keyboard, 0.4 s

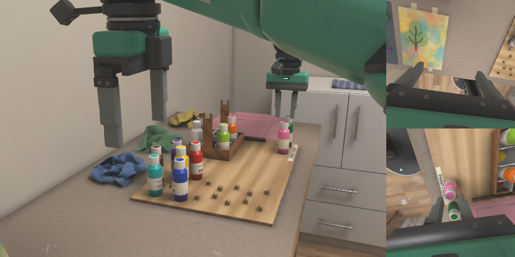R 264 289 1062, 0 100 0, -93 0 37, 30. L -73 143 481, 0 100 0, 37 0 93, 110. Base. Camera 1242, 0 30 95, 100 1 0

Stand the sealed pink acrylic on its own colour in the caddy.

R> f27 s1 z5
